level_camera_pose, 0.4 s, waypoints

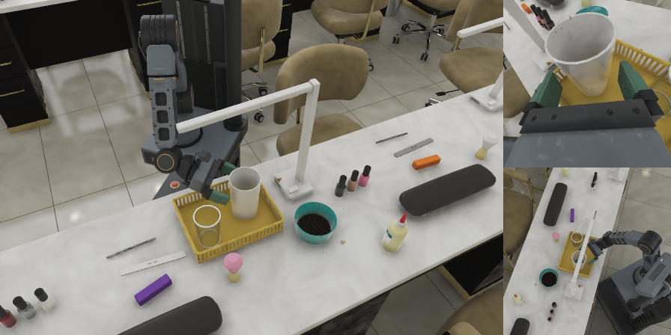R -47 873 738, 92 31 -25, -26 0 -97, 94. Camera 973, 1 73 68, 100 -2 0
R488718435592531475474500403094

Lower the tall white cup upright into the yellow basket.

R474708438592531476474501403094
